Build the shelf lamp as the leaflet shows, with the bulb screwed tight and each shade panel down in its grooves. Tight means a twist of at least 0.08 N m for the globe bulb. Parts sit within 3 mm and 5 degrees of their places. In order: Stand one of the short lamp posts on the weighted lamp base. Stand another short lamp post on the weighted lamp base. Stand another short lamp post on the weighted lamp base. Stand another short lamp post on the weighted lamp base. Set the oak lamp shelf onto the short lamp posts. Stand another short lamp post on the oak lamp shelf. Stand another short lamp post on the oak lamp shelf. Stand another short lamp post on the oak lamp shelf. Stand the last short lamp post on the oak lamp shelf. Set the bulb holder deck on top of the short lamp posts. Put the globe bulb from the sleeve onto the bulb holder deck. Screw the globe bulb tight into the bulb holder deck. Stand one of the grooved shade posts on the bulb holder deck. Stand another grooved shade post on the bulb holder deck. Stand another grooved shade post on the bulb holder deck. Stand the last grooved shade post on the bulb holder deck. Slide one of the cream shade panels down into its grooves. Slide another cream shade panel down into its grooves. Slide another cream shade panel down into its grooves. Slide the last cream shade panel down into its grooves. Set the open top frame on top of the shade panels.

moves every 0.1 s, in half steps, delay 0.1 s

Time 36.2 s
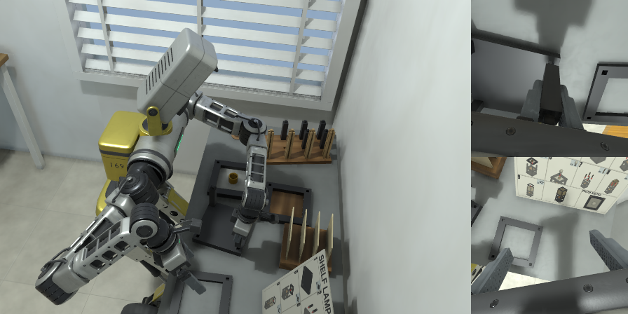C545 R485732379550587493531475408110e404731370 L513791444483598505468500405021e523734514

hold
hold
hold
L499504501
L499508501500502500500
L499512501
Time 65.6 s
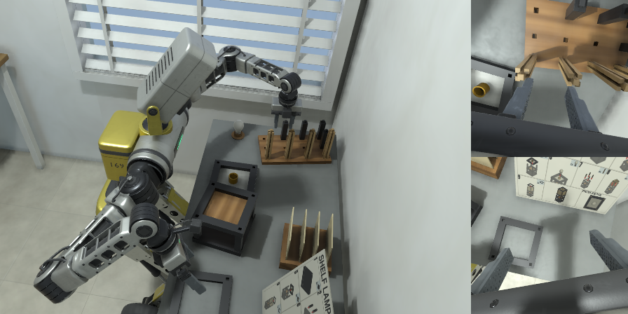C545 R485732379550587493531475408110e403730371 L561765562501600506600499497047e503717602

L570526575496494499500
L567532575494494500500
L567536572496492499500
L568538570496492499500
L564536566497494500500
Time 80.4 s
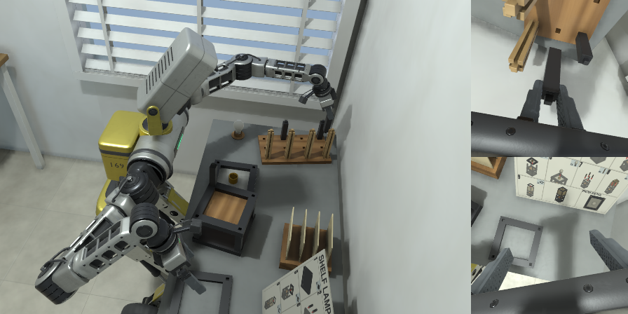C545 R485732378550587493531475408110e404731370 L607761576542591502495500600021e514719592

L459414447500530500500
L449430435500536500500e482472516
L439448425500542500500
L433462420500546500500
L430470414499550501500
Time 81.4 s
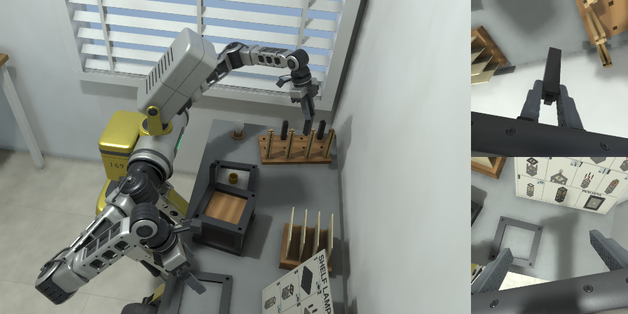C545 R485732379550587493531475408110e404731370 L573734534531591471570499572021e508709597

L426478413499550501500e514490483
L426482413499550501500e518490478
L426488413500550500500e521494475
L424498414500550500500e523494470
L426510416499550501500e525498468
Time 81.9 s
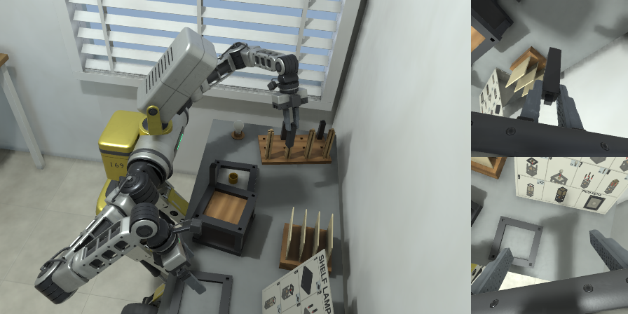C545 R485732378550587493531475408110e404731370 L553730511514591461595499533021e513707591

L426520419499550501500
L427534420500548500500
L430544423500546500500
L434556430500544500500
L439562434499542501500
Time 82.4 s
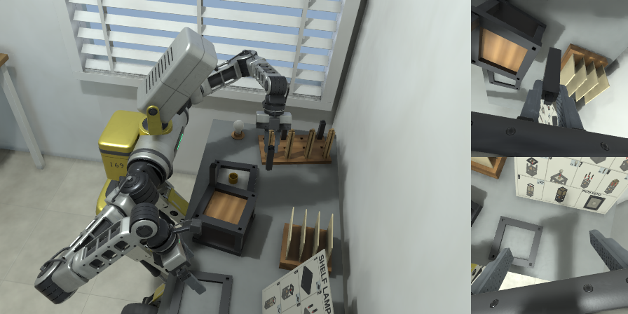C545 R485732378550587493531475408110e403731370 L535740489496591458599499489021e521710580

L446560441499536501500e524522457
L455552452500530500500
L474540472500518500500
L491530492
L500516500
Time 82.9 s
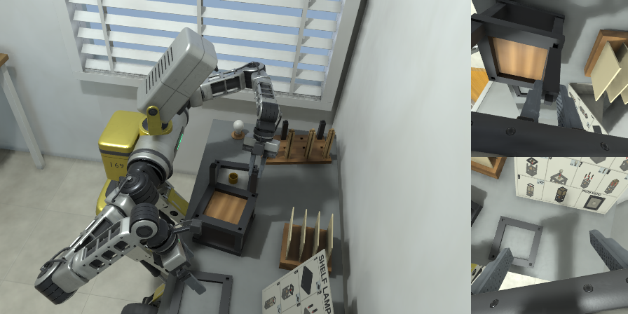C545 R485732378550587493531475408110e404731370 L525752479486591460595500468021e525715572

hold
hold
L501502501
L503504500500498500500
L504508498
L501510499
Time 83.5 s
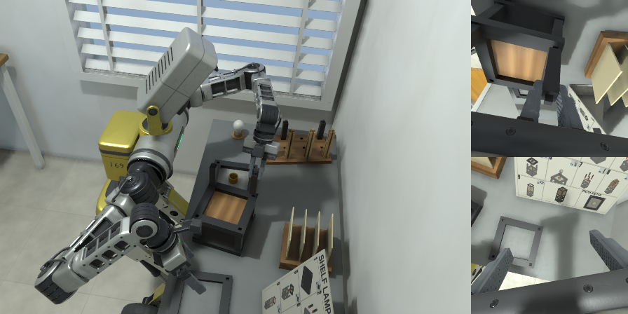C545 R485732379550587493531475408110e404731370 L526754479487591460595500468021e525716572

L500510500
L500510500
L500510500
L500510500
L501510501
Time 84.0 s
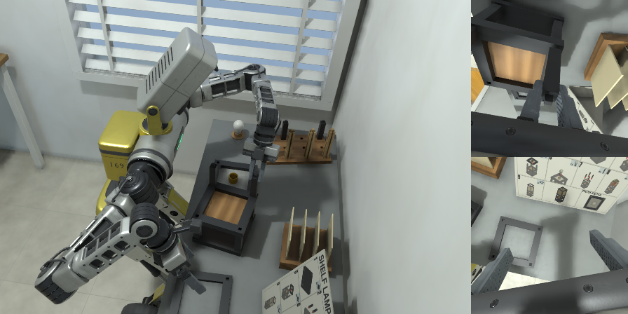C545 R485732378550587493531475408110e404731370 L526756479487591460595500469021e525717572

hold
L500502500
hold
hold
L500502500501500499525
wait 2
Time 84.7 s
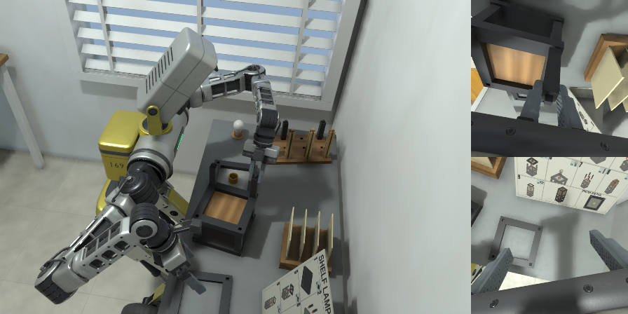C545 R485732378550587493531475408110e404731370 L526758479487591460595500469023e525718572

hold
hold
hold
L500476500
L503452503499498501500
L515438517500490500500
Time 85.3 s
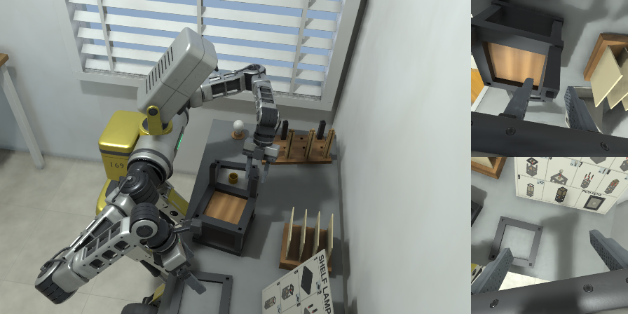C545 R485732378550587493531475408110e404731370 L526753479487591460595500469046e525716572

L529440536500482500500e482468533
L548464560499470499500
L563494579499458499500
L572510587499454499500
L573510589499454499500
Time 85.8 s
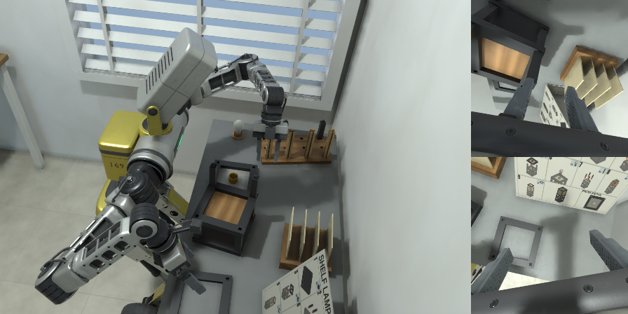C545 R485732379550587493531475408110e404731370 L537745494499590457600499495046e520713582

L572510590499454499500
L573510591499454499500e456508555
L573510591499454499500e457504548
L572508590499454499500e463506539
L570508591499454499500e468508531
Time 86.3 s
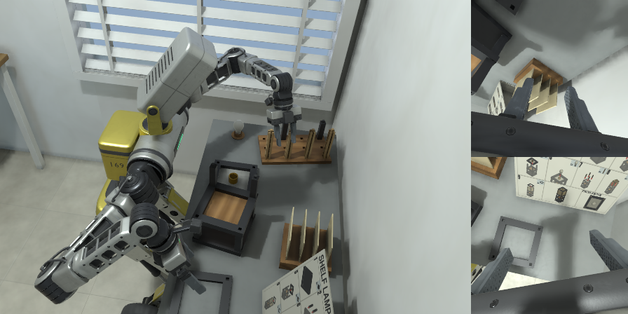C545 R485732378550587493531475408110e403731371 L556748518518590459593498536046e508716598

L570508591499452499500e470504526
L572510593499452499500
L572510593499454499500
L570514591500454497500
L569520593500454497500
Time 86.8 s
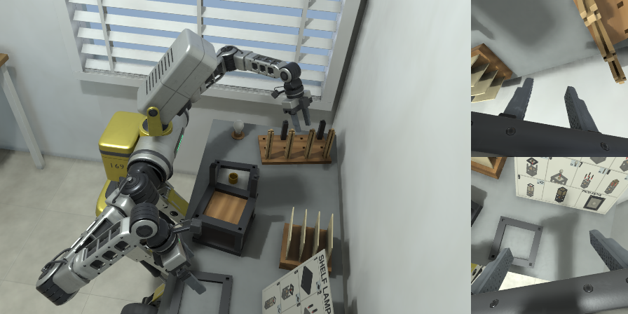C545 R485732379550587493531475408110e404731370 L577751546536589470566498575046e501718604

L568526592499456499500
L566530590499456499500
L565538586500456497500e507504496
L563544585500456497500
L562550583499458499500
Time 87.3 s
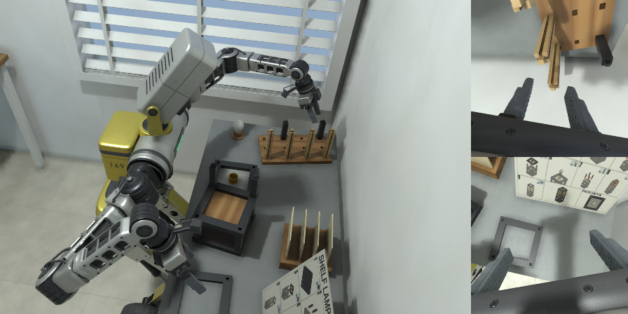C545 R485732378550587493531475408110e404731370 L592759567545588485535499594046e501720604

L560556582499460499500
L559560578500462497500
L553560572500464497500
L541552558500470497500
L528538540500478497500
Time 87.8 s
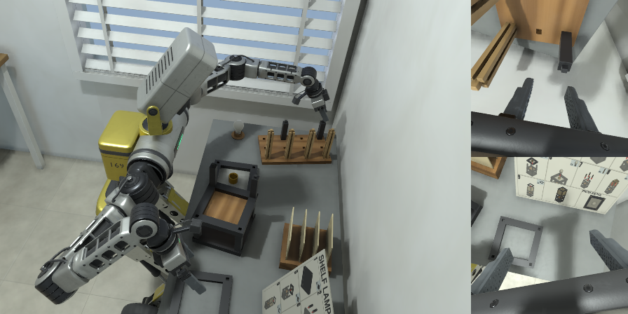C545 R485732379550587493531475408110e404731370 L608775590549587501497500600046e509725597

L516518518
L507506504
L501500499500500500500
L500500500
hold
L500502500
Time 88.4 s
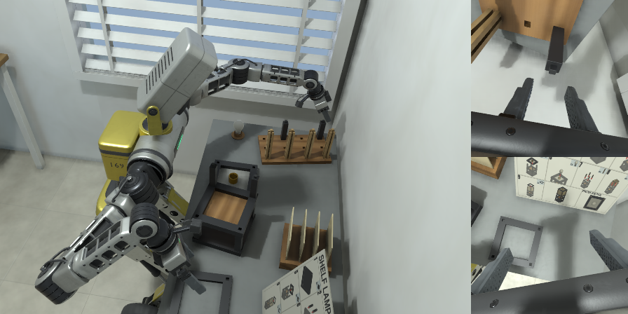C545 R485732378550587493531475408110e404731370 L610778593549587504493500600046e511726596

L501514499
L503528500
L503544500499498499500e504510496
L501552499
L500556500
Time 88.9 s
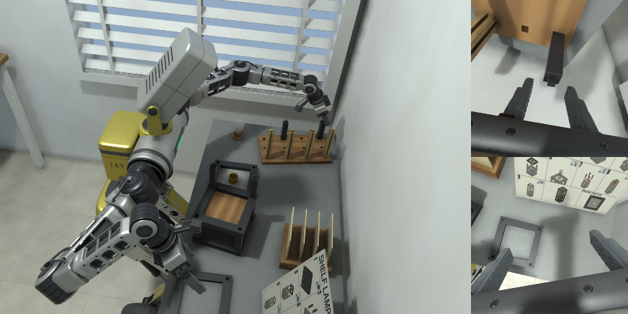C545 R485732378550587493531475408110e404731370 L610786593550587504492500600046e511729595

L500556500
L500546500
L500534500
L500518500
hold
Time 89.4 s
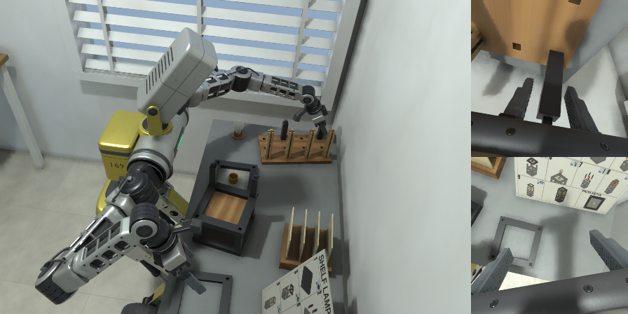C545 R485732378550587493531475408110e404731370 L610797593550587504492501600046e512733593

hold
L500500500500500500460
L500500500500500500460
L500500500500500500469
hold
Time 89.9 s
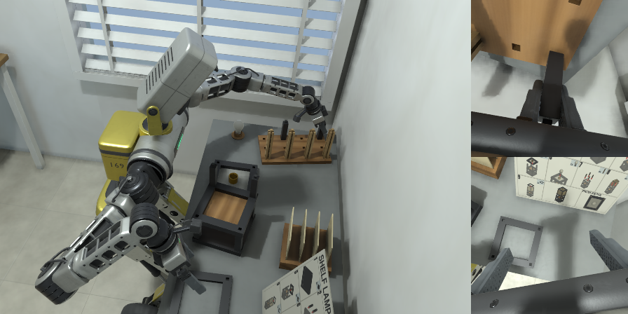C545 R485732378550587493531475408110e404731370 L610797593550587504492501600021e512734593

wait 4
L500480500
L496460496
L477440484500502500500
L454430467500504500500
L441422461500506500500
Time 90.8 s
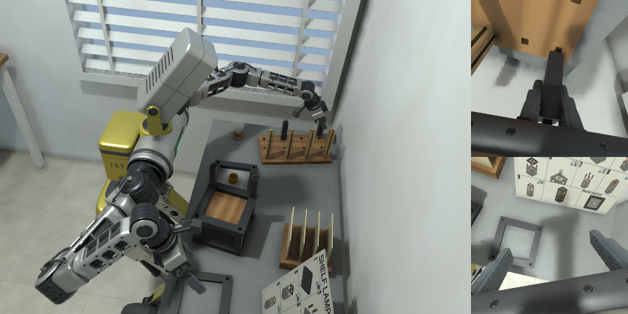C545 R485732378550587493531475408110e404731370 L607787590550587503493500600021e510730596

L438420455
Re500500500 L437420454499504501500e461466532
L438420452499506501500
L436422451501506501500
L436424448501506501500
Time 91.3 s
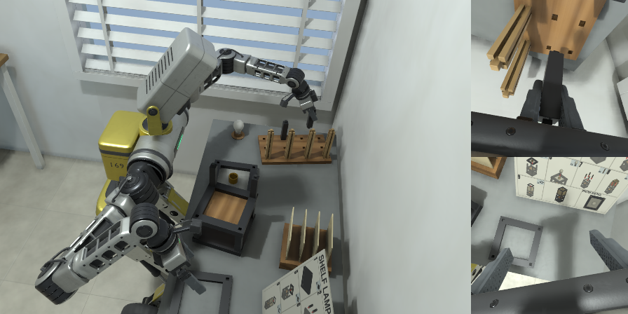C545 R485732379550587493531475408110e404731370 L589764577550586501498500600021e496721607

L436428442
L436430439499506501500
L436436434499506501500
L436440431499506501500
L436444425500506500500
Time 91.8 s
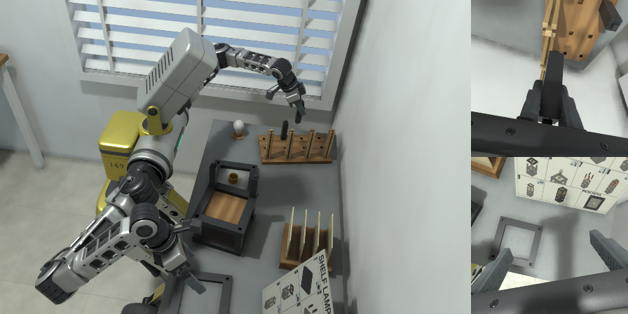C545 R485732379550587493531475408110e404731370 L572746560550586499503500600021e494717609

L436450420500508500500e515472487
L437456415499508501500
L438460414500508503500
L438464411500508503500
L440470410500508500500
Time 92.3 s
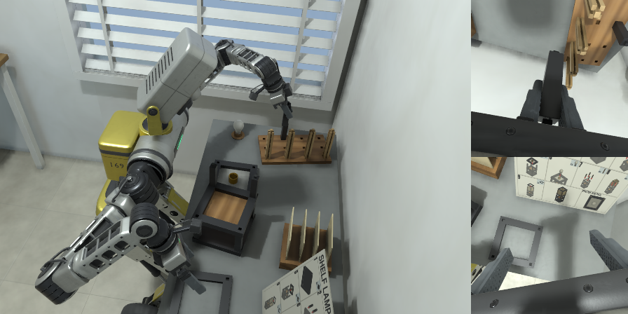C545 R485732379550587493531475408110e404731370 L556735538550587496509500600021e501710603

L441472408500508500500
L441474408500508500500
L442478407499506501500e542454435
L444482405499506501500e539450427
L445488404500508500500
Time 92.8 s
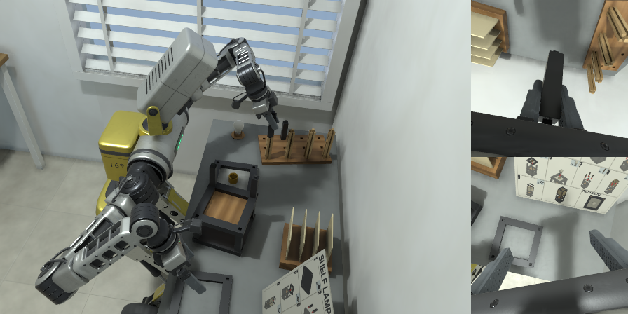C545 R485732379550587493531475408110e404731370 L541728513550587493515500599021e513699587

L446496402500508500500
L449506400499508501500
L452512399499508501500
L456522401500508500500
L462532401500508500500
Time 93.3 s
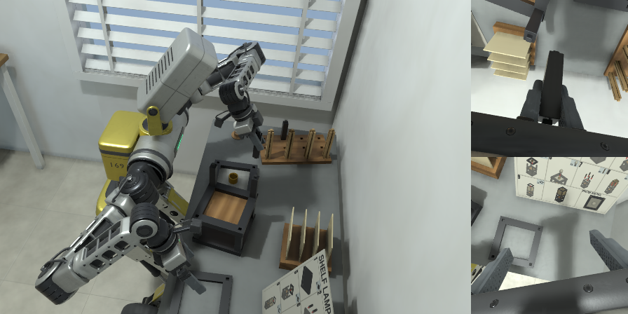C545 R485732378550587493531475408110e404731370 L529730489549587490521499598021e520692567

L468544403500508500500e511494401
L471550406499508499500
L473556409499506499500
L479564411499506501500
L484568413499506501500
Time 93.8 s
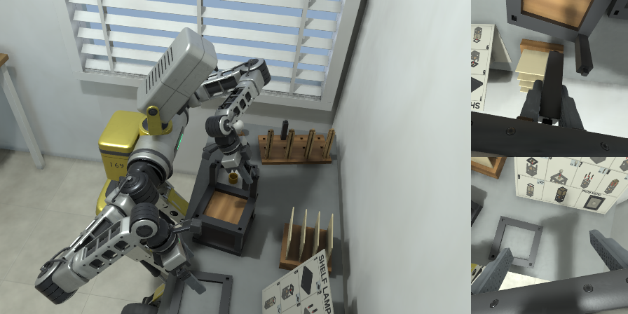C545 R485732378550587493531475408110e404731370 L521744461548587487528499596021e524693534

L484568416499506501500
L485562423499506499500
L488554437499506499500
L495544462
L498532487e498510487
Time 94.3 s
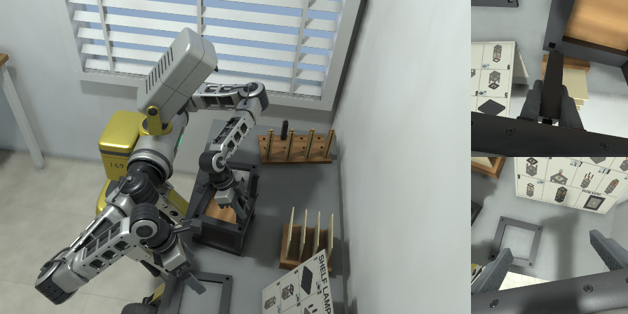C545 R485732378550587493531475408110e404731370 L517760443548587485532499595021e522701516

L500516500
L501504501
hold
hold
hold
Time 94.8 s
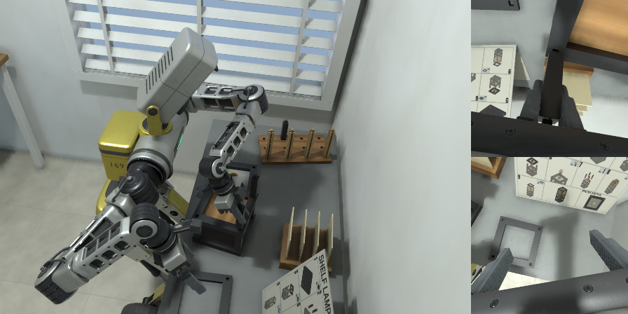C545 R485732378550587493531475408110e404731370 L517762443548587484532500595021e522702516

L503502500
L503504500
L503506500
L501508501499498499500
L500510500
L500512500500500500500
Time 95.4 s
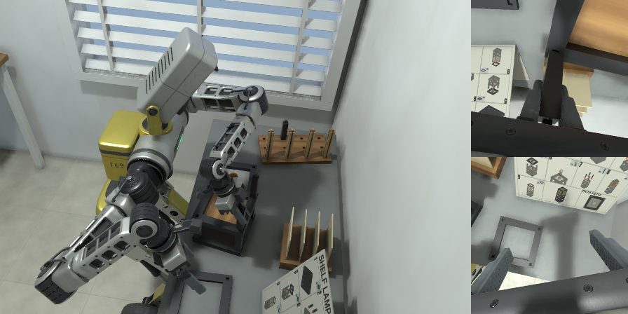C545 R485732378550587493531475408110e404731370 L518764443548586484531500595021e522703516

L500512500
L500510500
L500506500
hold
hold
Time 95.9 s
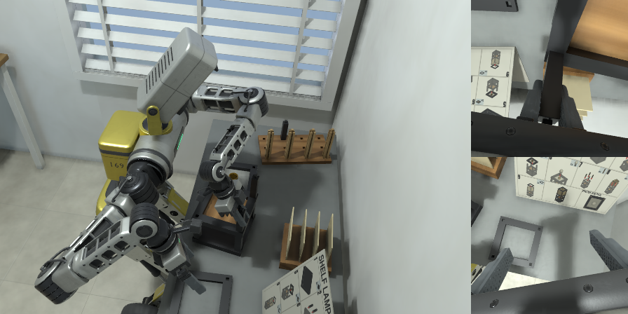C545 R485732378550587493531475408110e404731370 L518766443548586484531500595021e522704516

L500502500500500500525
hold
hold
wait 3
L500474500
L500448500
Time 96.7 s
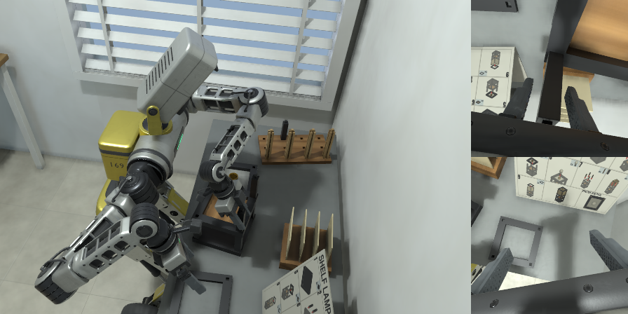C545 R485732378550587493531475408110e404731370 L518766443548586484531500595046e522704516

L501424501
L503412508500502500500
L512424536501508501500
L524448567504516504500e518476583
L534472590507522504500
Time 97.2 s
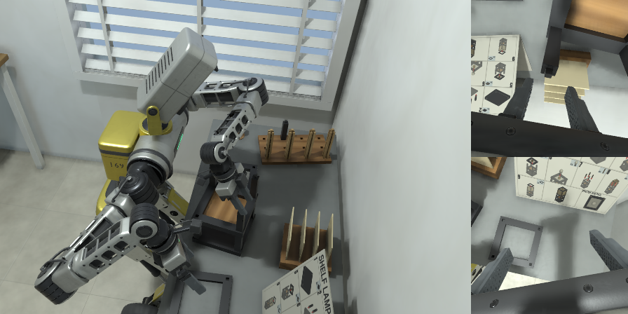C545 R485732378550587493531475408110e403731370 L519746448547587483535500594046e523695527

L535488599507524504500
L535498602507524504500
L535498602506522506500
L535498602506522506500
L537496604507524504500e481524622
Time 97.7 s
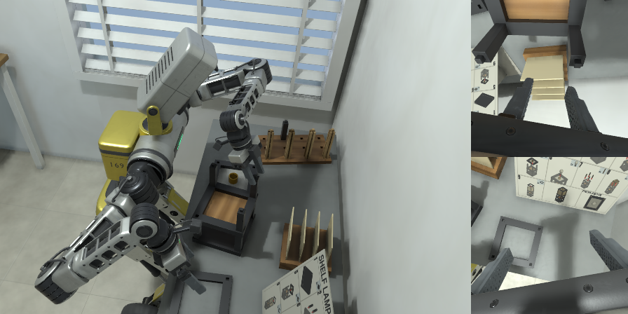C545 R485732378550587493531475408110e403731370 L528743475539590478555497584046e526700560

L537498604509524505500e471524615
L535496602509524505500e463528609
L535496602507524504500e456530599
L535496602507524504500
L535496602507524504500
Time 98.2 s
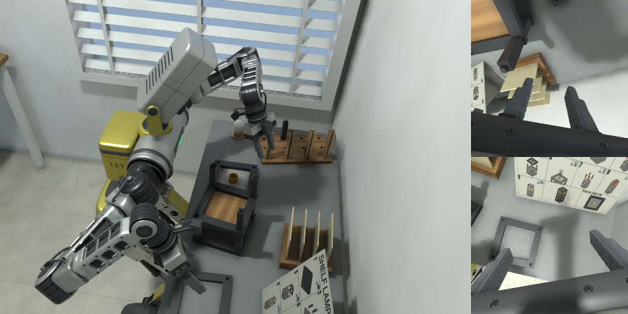C545 R485732378550587493531475408110e404731370 L538742503530592476572495569046e515708589

L537496604507524504500
L537496604509524505500
L535496602509524505500
L535496602507524504500
L535498605507524504500e457506534
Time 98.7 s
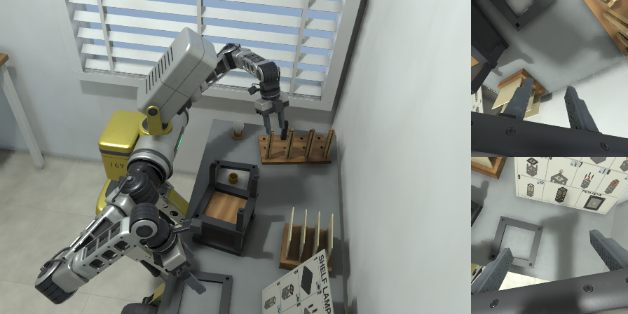C545 R485732378550587493531475408110e404731370 L547741530520595476586495551046e501714603

L535502605507524504500e463504528
L535510599507524504500
L532536591507522504500
L529560583506520503500
L528572578506518503500
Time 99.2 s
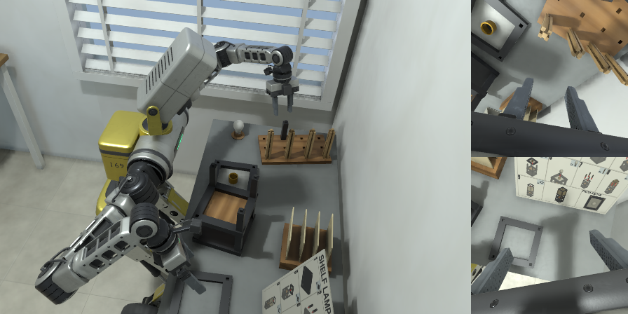C545 R485732378550587493531475408110e404731370 L555746557511597477595497532046e493718609

L526576577506516503500
L526578574506516503500
L525578576506518503500
L525576573506518503500
L525572570504516501500
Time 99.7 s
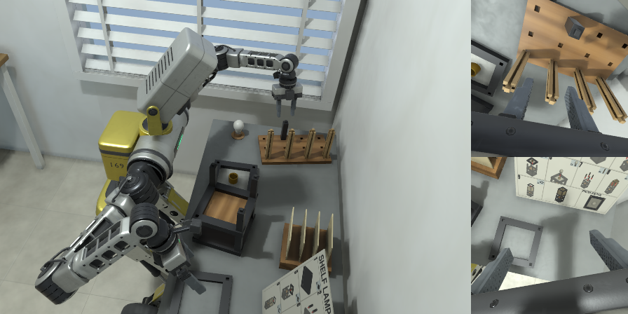C545 R485732378550587493531475408110e404731370 L562766577504598480599499516046e492723610

L520560557504512501500
L514542541504510501500
L508522521
hold
hold
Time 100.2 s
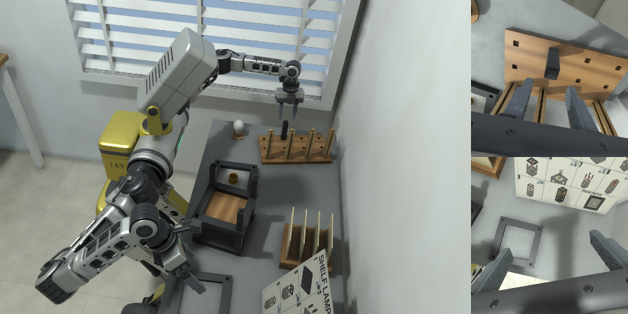C545 R485732378550587493531475408110e404731370 L565778588501598483600500507046e494725609

hold
L500514500
L500530500499498499500
L500546500
L500554500e500504500
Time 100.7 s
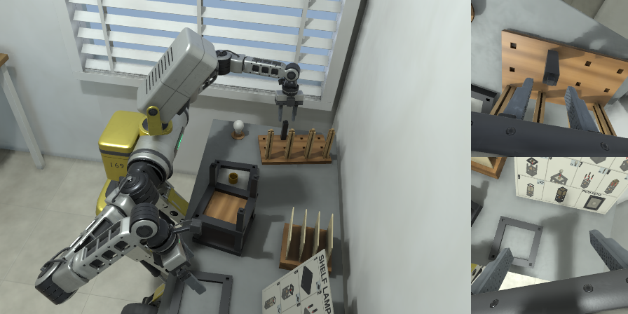C545 R485732378550587493531475408110e404731370 L565783588502598482600500508046e493726609

L500558500
L501554501
L500548500
L500536500
L500518500
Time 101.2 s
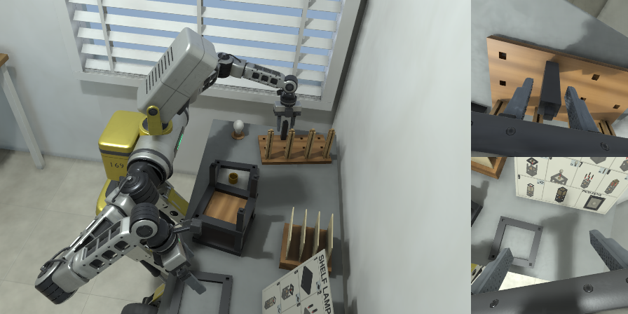C545 R485732378550587493531475408110e404731370 L565797589501598482600500508046e494729608

hold
hold
L500500500500500500460
L500500500500500500460
L500500500500500500472
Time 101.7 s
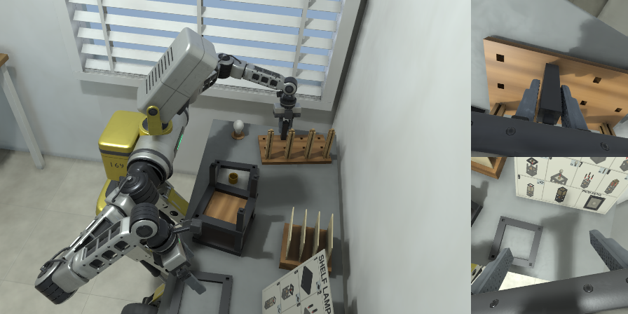C545 R485732378550587493531475408110e404731370 L565797589502598482600500508021e494729608

hold
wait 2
L500480500
L496460496
L473442482500502500500
L447436466500504500500
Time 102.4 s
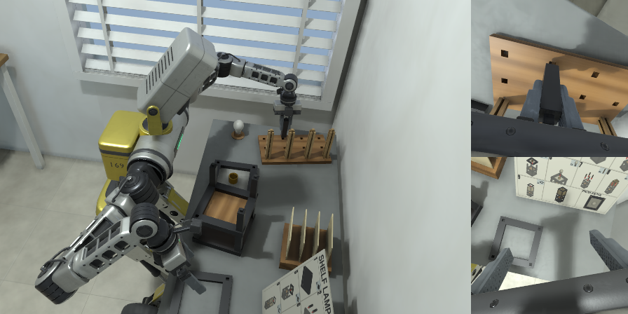C545 R485732378550587493531475408110e404731370 L563790587502598482600500507021e492727610

L431428457500506500500
L425426454500506500500
L425428451499506501500
L426428447499506501500
L428430443500506503500
